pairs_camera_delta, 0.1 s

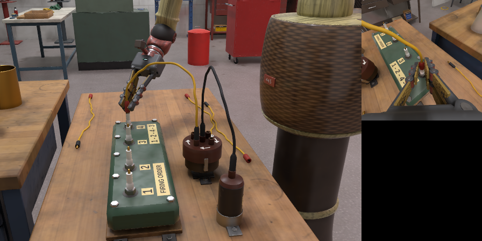R -157 -51 1057, -36 85 -39, -89 -18 43, 14. Base. Camera 512, 0 -92 -39

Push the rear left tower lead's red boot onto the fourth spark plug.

position x=+2 y=+20 z=+7 rotation rx=+0.9 ry=+0.4 rz=-0.4 grip=-14 | base forward=+0 left=+0 turn_left=+0.0
